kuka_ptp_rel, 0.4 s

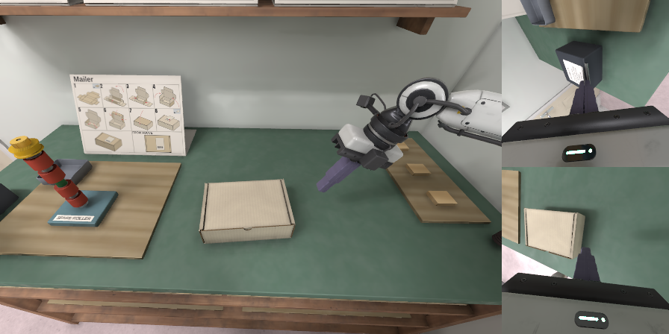R joints 93 58 -93 103 -76 70 42, 476 -197 151, 8 38 -92, 3 -93 -37, 0. L joints 116 87 -146 57 -57 18 -130, 468 817 97, 66 36 -66, -72 5 -69, 0. Torso joints 362. Base. Camera 152 -3 535, 72 -2 -69, -3 -100 0

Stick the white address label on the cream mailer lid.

R: PTP_REL {A1 0.03, A2 0.17, A3 0.03, A4 0.21, A5 -0.02, A6 -0.02, A7 0.04}
L: PTP_REL {A1 7.64, A2 4.14, A3 2.32, A4 2.88, A5 -18.10, A6 7.26, A7 9.91}
L: GRIP(0.0)
